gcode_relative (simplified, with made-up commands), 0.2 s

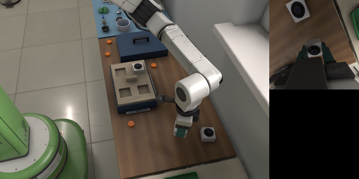R 653 -296 67, 1 0 -100, -46 -89 0, 45. Base. Camera 404 -672 832, 13 61 -78, 97 -24 -2

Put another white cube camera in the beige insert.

G91 G1 X-17.1 Y41.6 Z16.4 A-0.1 B0.4 C4.6 S35.1
